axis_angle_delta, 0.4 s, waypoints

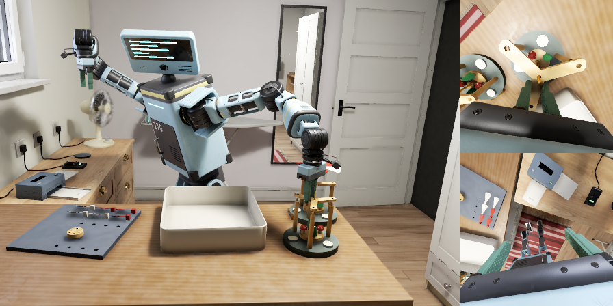R 412 -132 490, 0 0 -100, 0 -100 0, 110. L -81 798 178, 0 1 -100, 98 18 0, 21. Base. Camera 871 1632 666, -56 -78 -27, -82 58 3

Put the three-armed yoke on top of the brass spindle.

right position: 0.0 0.0 0.0
left position: 0.0 0.0 -1.0; gripper: 0.0
base: 0.0 0.0 0.0
